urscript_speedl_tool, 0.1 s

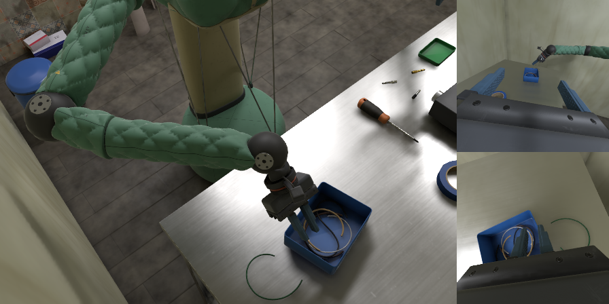R 105 896 388, 41 75 -52, -78 -1 -62, 21. L 506 690 855, -62 7 -79, -78 11 62, 110. Camera 1869, -7 83 56, 100 8 0

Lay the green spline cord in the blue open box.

speedl(in_tool([-0.073, 0.106, -0.058, 0.47, 0.25, -0.49]), a=5) # right
rq_move(197) # right
speedl(in_tool([0.005, -0.001, 0.010, 0.00, 0.00, 0.00]), a=5) # left
rq_move(0) # left
